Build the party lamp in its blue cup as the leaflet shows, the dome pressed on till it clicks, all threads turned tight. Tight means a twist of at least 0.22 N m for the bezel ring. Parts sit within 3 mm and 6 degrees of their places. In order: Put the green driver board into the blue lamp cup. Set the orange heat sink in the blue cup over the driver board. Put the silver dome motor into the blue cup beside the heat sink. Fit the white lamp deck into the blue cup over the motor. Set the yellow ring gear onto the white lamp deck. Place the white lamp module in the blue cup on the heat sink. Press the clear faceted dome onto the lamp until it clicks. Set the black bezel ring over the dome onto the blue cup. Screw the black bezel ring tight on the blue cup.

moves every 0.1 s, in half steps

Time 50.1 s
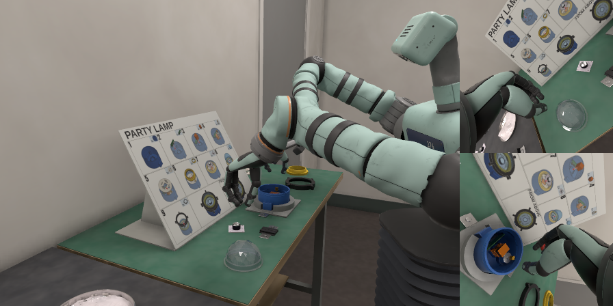C514 R534576503517593533412500547017t513518604i513560605m506536562e569506543 L506568421499600500588501453007t512471604i518451605m504451606e568540350

R503450500e522434480 L504452502e507458512
R498458501e518446484 L500460503e507462512
R498460501e516448485 L498460501e507460512
R501458502e516448485 L500458500e509460511
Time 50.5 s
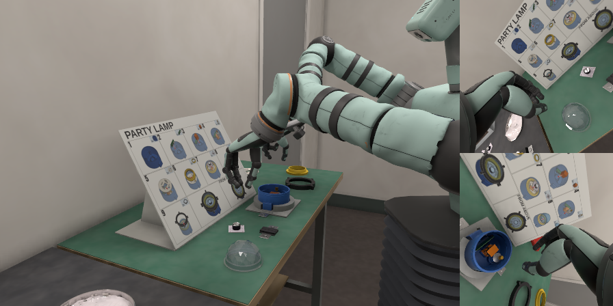C514 R533566503517593533412500547017t513518604i513560605m506536563e574492539 L505559421499600500588501453007t512471604i518451605m504451606e570530352

R502458503e515450483 L501456502e507460512
R504460502e513454484 L502460503e507462512
R501462502e512454483 L501464502e506464513
R498470501499500498500e509456480 L500470500499500498500e506468513
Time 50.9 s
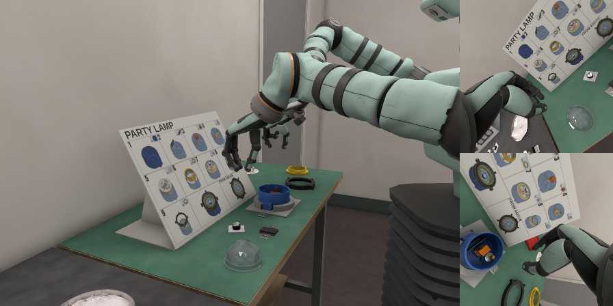C514 R533558503518593533412500547017t513518604i513560605m506536563e577480535 L505551421499600500588501453007t512471604i518451605m504451606e572520354

R498484501e505470481 L501484502e503480510
Re500488487 L500496503
hold
R501496502
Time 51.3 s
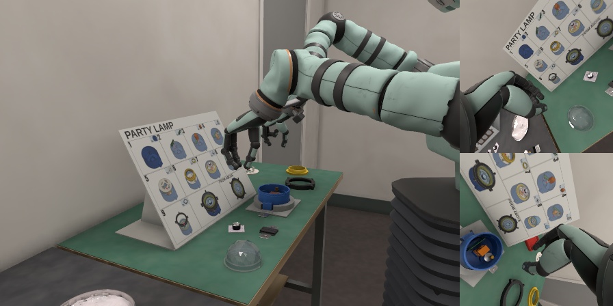C514 R533557503519593532412501547017t513518604i513560605m506536563e578475532 L505551421500600499588500453007t512471604i518451605m504451606e573517355

hold
hold
hold
Rt500495501i501506501m499501506
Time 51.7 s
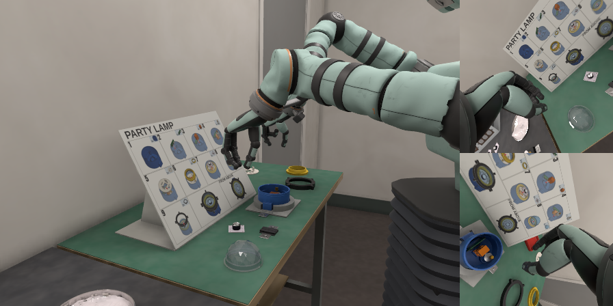C514 R533557503518593532412501547017t513518604i513561605m506536563e578475532 L505550421500600499588500453007t512471604i518451605m504451606e573517355

Rt500485501i500517501m498507523 L503496500
Rt500476500i503524500m497529539
Rt500476498i505521498m498548534
Ri505513498m499540520
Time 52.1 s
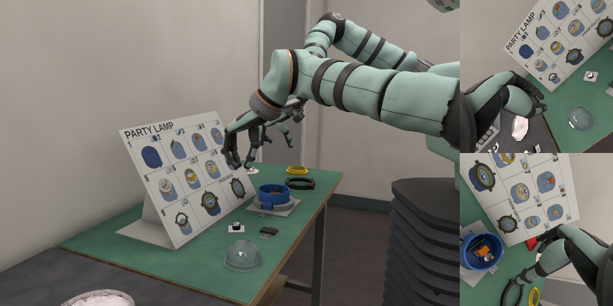C514 R533557503518593532412501547071t513494605i516586605m502570604e578475532 L505550421500600499588500453007t512471604i518451605m504451606e573517355

Rm501526503
Rm501513500
hold
hold
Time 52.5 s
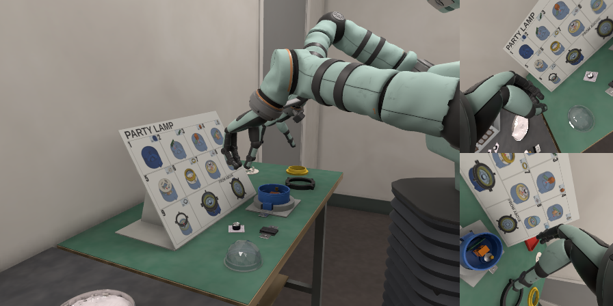C514 R533557503518593532412501547081t513490603i518589604m503589606e578475532 L505550421500600499588500453007t512471604i518451605m504451606e573517355

hold
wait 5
R500484510500498500500t500509501i500491501m500495499
R499472524500496500500t500514501i500486501m500489499
R495484552498492501500t500510501i500488501m500489500
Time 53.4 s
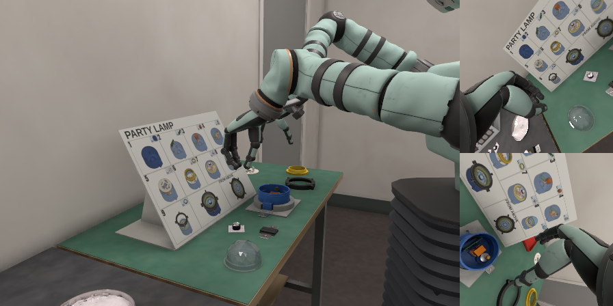C514 R532554505518593533411501545073t513497604i518581605m503584605e580474535 L505550421500600499588500453007t512471604i518451605m504451606e573517355

R490504581497486502500t500505500i500495500m500494500
R486520605494480502500t500503500i500498500m500494500
R485530616492474503500t500504500i500498500m500499500
R486538618492470503500t500502500i500499500m500498500
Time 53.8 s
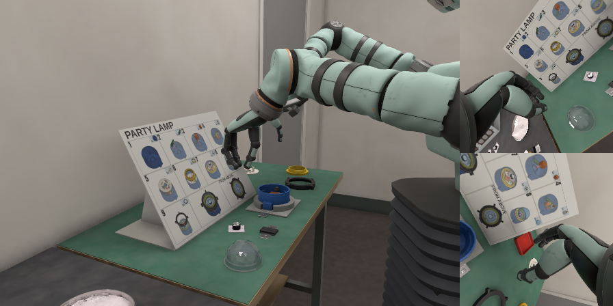C514 R529558526511594531405501531059t513503605i518575605m503576605e587481558 L505550421500600499588500453007t512471604i518451605m504451606e573517355

R485542616491468505500t500504500i500498500m500499500
R485542614490466503500t500499500i500501500m500498500
R485544614491466502500t500499500i500501500
R484546615491466502500i500501500e552540550
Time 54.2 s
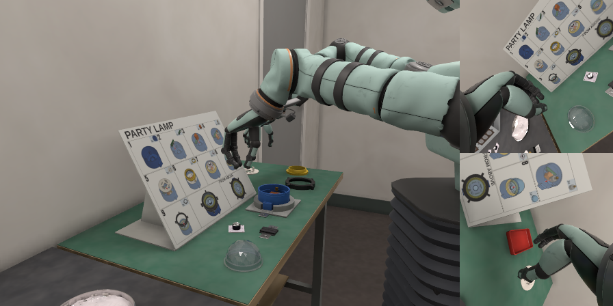C514 R525569551503596526400501507058t513505605i518575605m503575605e601492578 L505550422500600499588500453007t512471604i518451605m504451606e573517355

R484546615490468503500e539528533
R484548612488470501500e518528519
R483550608490472500500
R483544595494478502500
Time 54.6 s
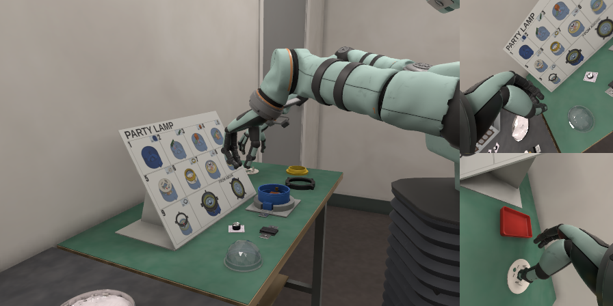C514 R521580576498598519401502483058t513504605i518575605m503575605e607498583 L505550422500600499588500453007t512471604i518451605m504451606e573517355

R485536578495484504500 L502498499502500499500
R491530556497490502500
R496520537500494503500
R500508516 L503496498
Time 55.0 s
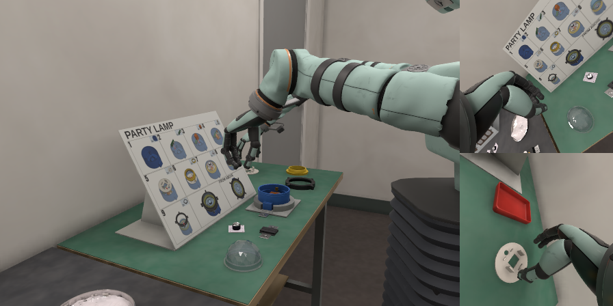C514 R519588590496599516403500475058t513504605i518575605m503575605e607508585 L505550422500600500588500453007t512471604i518451605m504451606e573518355

R501500502
hold
hold
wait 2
R502496496
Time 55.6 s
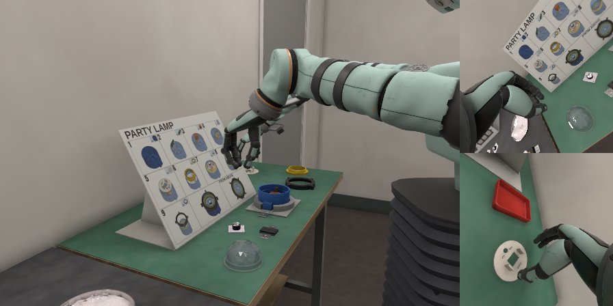C514 R519588590495598517403499474058t513504605i518575605m503575605e607509585 L505550422500600500588500453007t512471604i518451605m504451606e573518355

R501494494
hold
R502496496
hold
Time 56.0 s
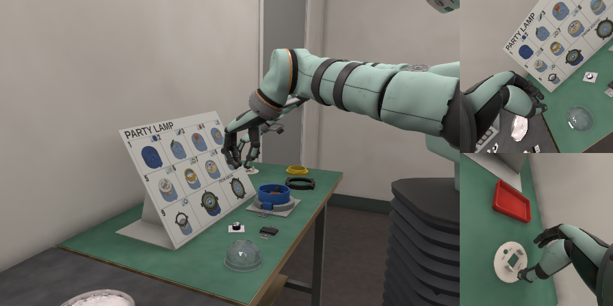C514 R518588589495598517403499474058t513504605i518575605m503575605e606508585 L505550422500600500588500453007t512471604i518451605m504451606e573518355

hold
R502506499
R502518499500502500500
R502528499
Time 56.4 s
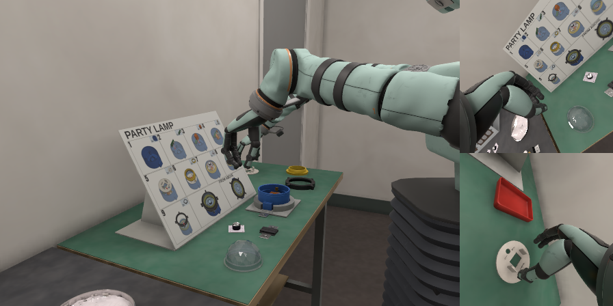C514 R518592590495599517403500475058t513504605i518575605m503575605e605510585 L505550422500600500588500453007t512471604i518451605m504451606e573518355

R502532499500502500500
R502530499
R502524499
R503514498
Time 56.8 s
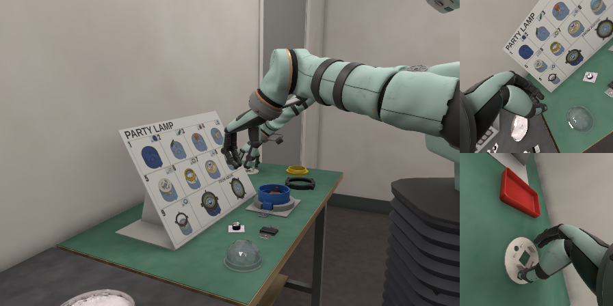C514 R518598590496599516403500476058t513504605i518575605m503575605e604514584 L505550422500600500588500453007t512471604i518451605m504451606e573518355

R502506499
hold
hold
R503496498
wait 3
Rt500505500i500496500m500495500
R502498496
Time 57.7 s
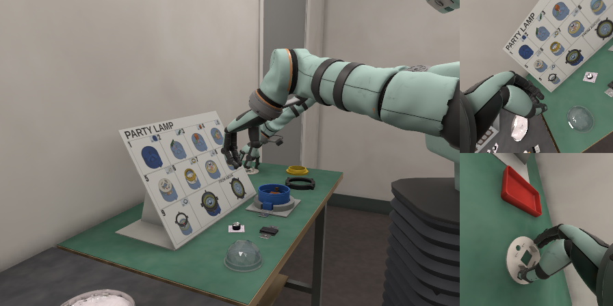C514 R518599590495599517403500476057t513505605i518574605m503574605e603515584 L505550422500600500588500453007t512471604i518451605m504451606e573518355

Ri500495500m500495500
R502496499t500504500i500495500m500495500
Rt500504500i500495500m500495500
Rt500504500i500495500m500495500
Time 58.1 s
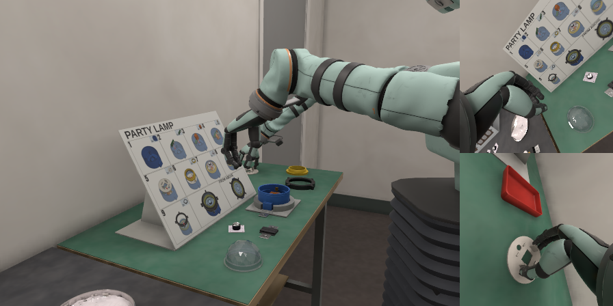C514 R518599590496599517403500476045t513510605i518568605m503567605e603515584 L505550422500600500588500453007t512471604i518451605m504451606e573518355

Rt500499500i500495500m500501500
Rt500504500i500497500m500499500
Rt501515498i500493499m500496499
R503492498502498499500t502525495i499487497m500492498
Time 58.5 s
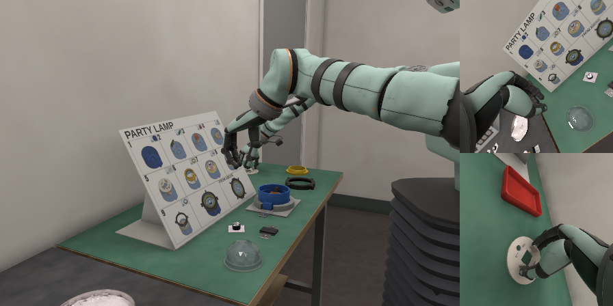C514 R518599590496599517403500476043t513510605i518566606m503567605e603515584 L505550422500600500588500453007t512471604i518451605m504451606e573518355

R503478498502496499500t502526495i499485497m500492498
R504460492500492500500t502526494i499483496m500490498
R507440474500478500500
R510428454500462500500t501525494
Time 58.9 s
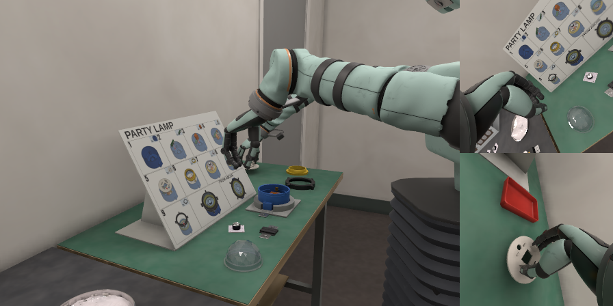C514 R519592587495598517406500467041t513512604i517565605m503566605e606512585 L505550422500600500588500453007t512471604i518451605m504451606e573517355

R514434430500448500500e516488508
R517446415497438500500e507490502
R516458411497434500500e496500498
R515468412500432500500e489512496
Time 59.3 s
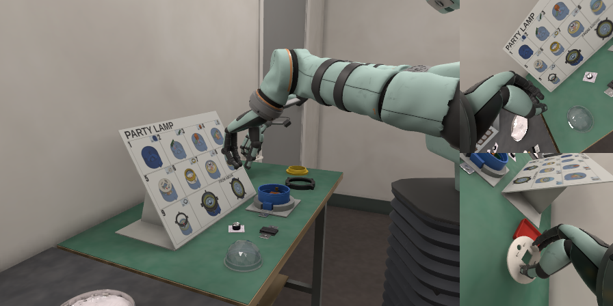C514 R521581571488598513428500430041t513512604i517565605m503566605e609509587 L505550422500600500588500453007t512471604i518451605m504451606e573518355

R515472416500432500500e478516492
R518478420499432498500e472514487
R516480421499432498500
R515484422499432498500
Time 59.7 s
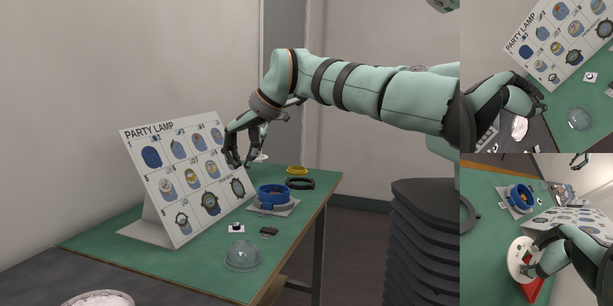C514 R524576553483598506472501404041t513512604i517565605m503566605e605512584 L505550422500600500588500453007t512471604i518451605m504451606e573518355

R515486422499432498500e453526473
R512486422499434498500e450534468
R514488420499434498500e447534463
R515490419499434498500
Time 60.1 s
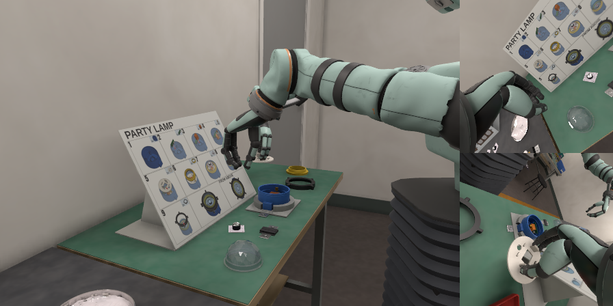C514 R527574536483599497522501402041t513512604i517565605m503566605e595517579 L505550422500600500588500453007t512471604i518451605m504451606e573517355

R515488416500432500500
R516490414500434500500
R517492405500434500500
R519496401500436500500
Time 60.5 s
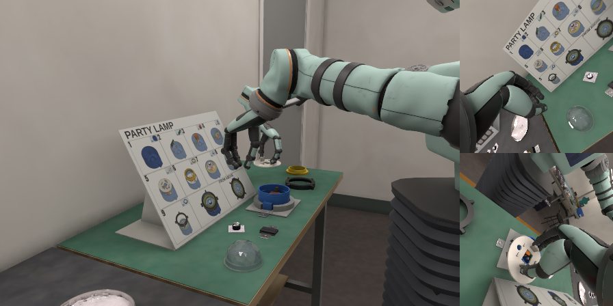C514 R530572517487598489567500426041t513512604i517565605m503566605e583520567 L505550422500600500588500453007t512471604i518451605m504451606e573517355

R518506407500446500500e447508427
R514516420500458500500e457510432
R510524451500474500500
R506528482500490500500
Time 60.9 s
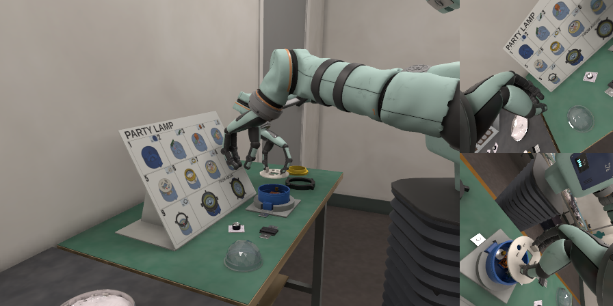C514 R532576500492599485588500452041t513512604i517565605m503566605e575522554 L505550421500600500588500453007t512471604i518451605m504451606e573518355

R504516499
R504504502500500500500
hold
hold
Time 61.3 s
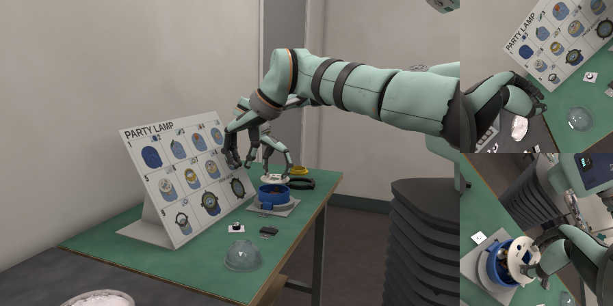C514 R533579500492599485588500453041t513512604i517565605m503566605e574524553 L505550422500600500588500453007t512471604i518451605m504451606e573517355

hold
hold
R502496503
hold
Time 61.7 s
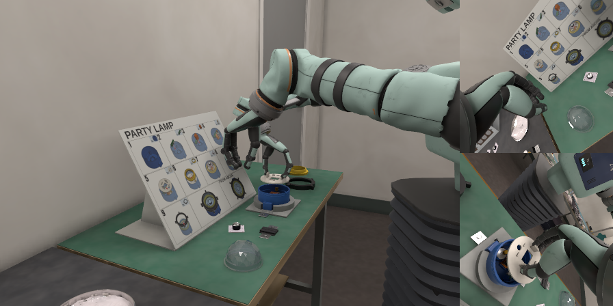C514 R533579500492599485588500453041t513512604i517565605m503566605e574524553 L505550421500600500588500453007t512471604i518451605m504451606e573517355

R502498503
Rt500526494
hold
hold
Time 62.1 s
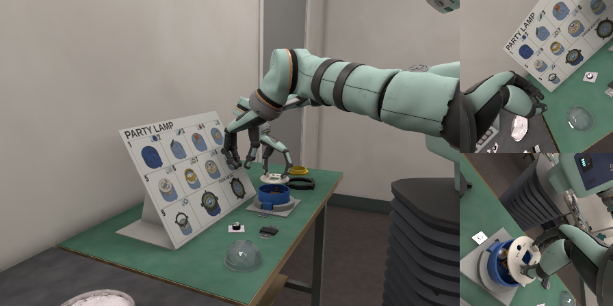C514 R533579500492599485588500453041t512512604i517565605m503566605e574524554 L505550421500600500588500453007t512471604i518451605m504451606e573517355

R500506500506500498500
R498514501513500494500
R499518498517502492500
R500518497517500492500
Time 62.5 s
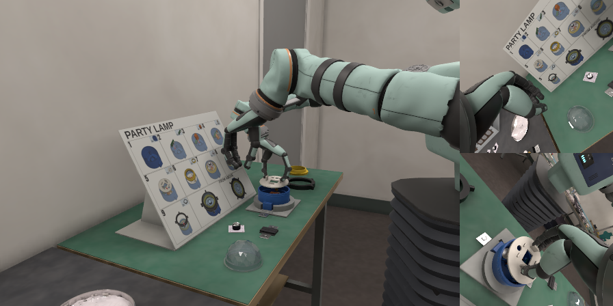C514 R532582500496600493588500452041t511512604i517565605m503566605e572525549 L505550421500600500588500453007t512471604i518451605m504451606e573517355

R502510499
hold
hold
R503496500
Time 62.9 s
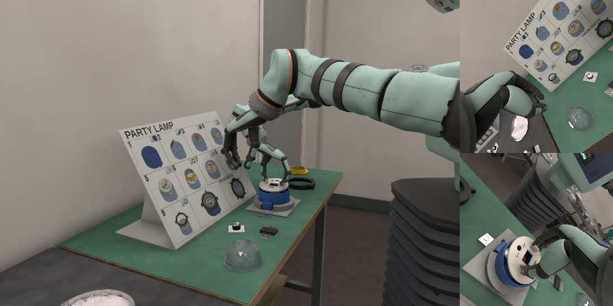C514 R532584500498600497588501453041t511512604i517565605m503566605e571525547 L505550421500600500588500453007t512471604i518451605m504451606e573517355

hold
R503500500t503525494
R503502500502502499500
R503504500
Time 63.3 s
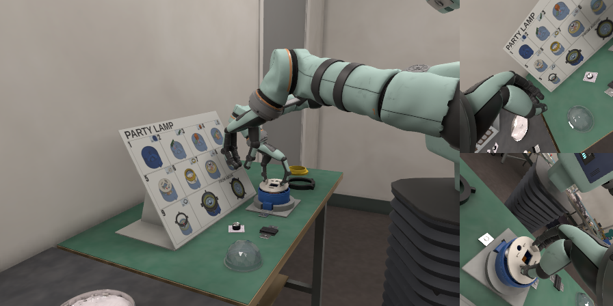C514 R532584500498600498588500452041t512512604i517565605m503566605e571525547 L505550421500600500588500453007t512471604i518451605m504451606e573517355

R503504500
R502504499e499516493
R500506497e500520490
R500506497e500520490
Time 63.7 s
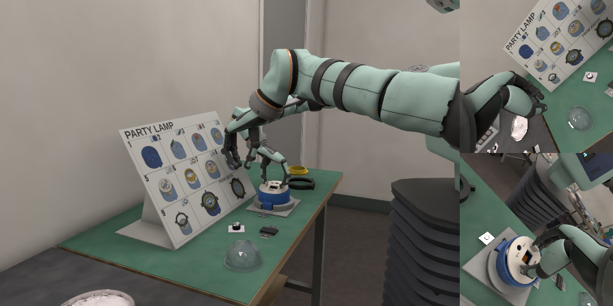C514 R532586500498600498588500452041t512512604i517565605m503566605e571528546 L505550421500600500588500453007t512471604i518451605m504451606e573518355

R500504497e500516490
R503506500497500502500
R504506502492500506500
R505506503488500507500
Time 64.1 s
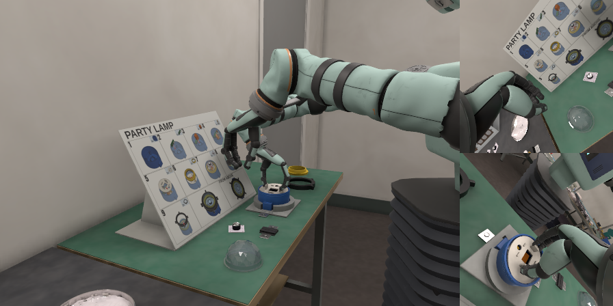C514 R532588499496600495588501452041t513512604i517565605m503566605e572531547 L505550421500600500588500453007t512471604i518451605m504451606e573518355

R505506506485500507500
R505506506488500507500
R505506503491500505500
R504504502
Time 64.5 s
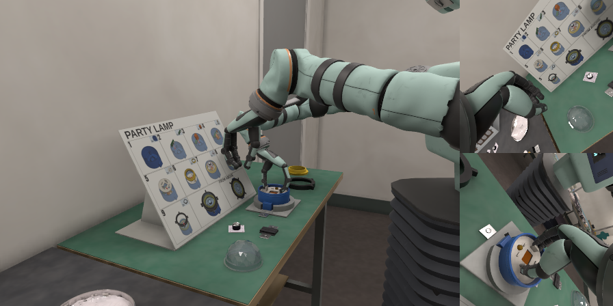C514 R532590500492599486588501452041t512512604i517565605m503566605e575534551 L505550422500600500588500453007t512471604i518451605m504451606e573518355

R502502503498500501500
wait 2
R503498500t501521496i500487498m500492498
R503496500t500508499i500495499m500497499
Rt500499500i500501500m500501500
Rt500499500i500501500m500501500
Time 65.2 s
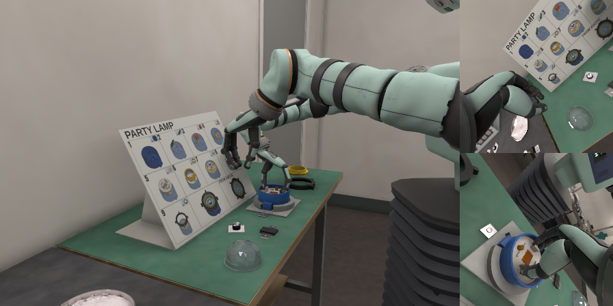C514 R532590500491599485588501452044t512510604i517567605m503567605e575534552 L505550421500600500588500453007t512471604i518451605m504451606e573518355

R503498500t500499500i500502500m500502500
Rt500498500i500502500m500502500
R503492500t500495500i500505500m500505500
R503486500t500497500i500504500m500503500
R503476500t500499500i500502500m501502500
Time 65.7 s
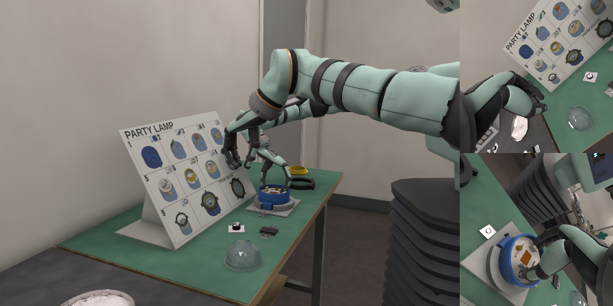C514 R532588500491599486588501452053t512506604i517571605m503571605e575533552 L505550421500600500588500453007t512471604i518451605m504451606e573518355

R503466500
R503460500t500501500
R503460500
R503468500
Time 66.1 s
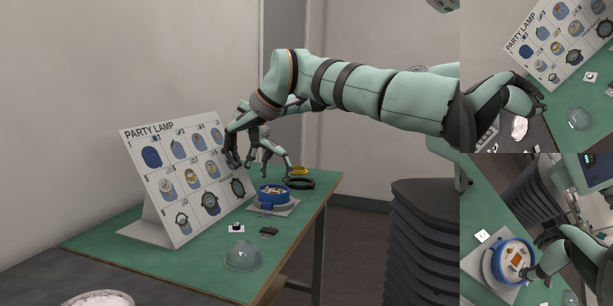C514 R532581500491599486588501452052t512507604i517571605m504571605e575529553 L505550421500600500588500453007t512471604i518451605m504451606e573518355

R503478500
hold
hold
R502496499
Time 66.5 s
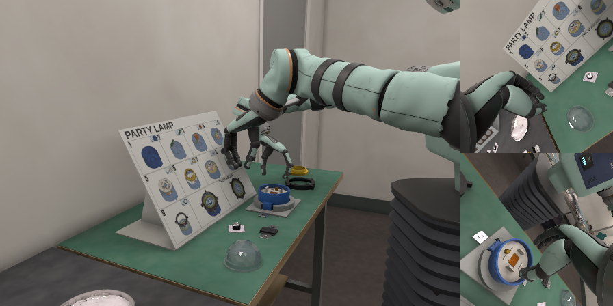C514 R532579500491599486588501452052t512507604i517571605m504571605e575528554 L505550421500600500588500453007t512471604i518451605m504451606e573518355

hold
hold
hold
R504488505500506500500t500495500i500506500m500506500
R506482508500516500500t500489500i500511500m500511500
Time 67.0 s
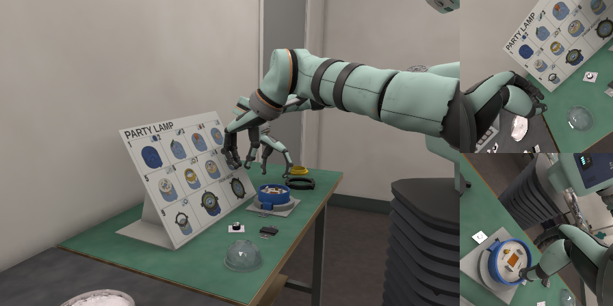C514 R532578500491599486587501450054t512506604i517573605m504572605e575527554 L505550421500600500588500453007t512471604i518451605m504451606e573518355

R512484518500530500500t500487500i500510501m500513500
R519490534502544499500i500509500
R525496551502556499500
R531502568500560497500e569490581
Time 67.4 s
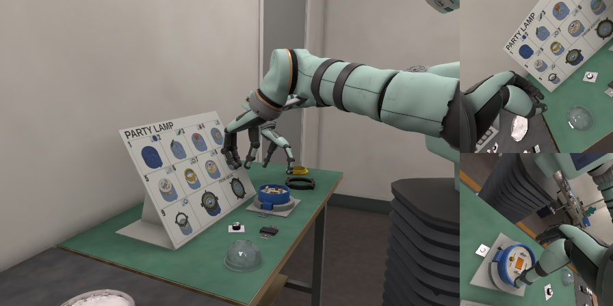C514 R535576507487599491567501425079t512493604i518586605m504585605e584526567 L505550421500600500588500453007t512471604i518451605m504451606e573518355

R538510587501558494500
R544516601501552494500
R547520605502546493500
R549520607502544493500
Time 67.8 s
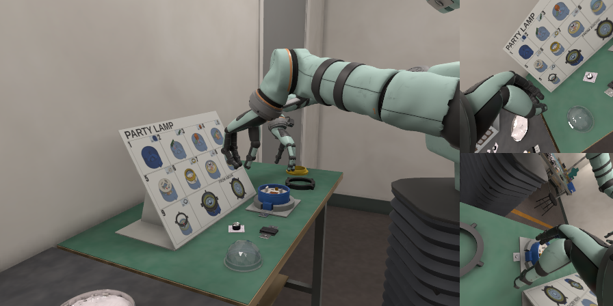C514 R544580529489599497532501405080t512493604i518586605m504585605e603523584 L505550422500600500588500453007t512471604i518451605m504451606e573517355

R547518608501550492500
R546516609501556492500
R544510608499562493500e578454525
R546502609498564491500
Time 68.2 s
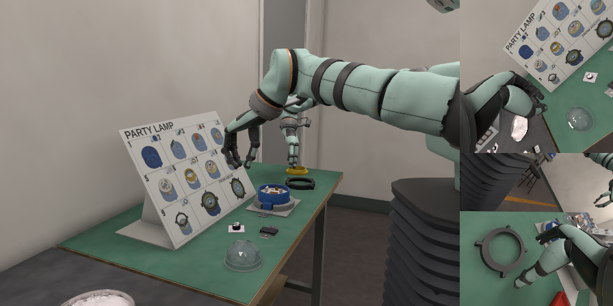C514 R554584553494600501489500401080t512493604i518586605m504585605e623515592 L505550422500600500588500453007t512471604i518451605m504451606e573518355

R544498611499562493500
R542498607498560494500
R533500584499546496500
R523502555500530497500
